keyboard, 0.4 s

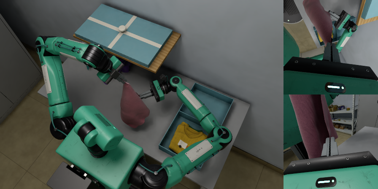R -101 1204 686, -95 5 -32, -32 0 95, 2. L -159 946 630, 44 90 3, 70 -36 62, 2. Base. Camera 1452, -7 86 50, 100 8 0

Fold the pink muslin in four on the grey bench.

R> d3 r1 s6 e4 l3 x2 L> a5 f1 w3 i3 e7 x2
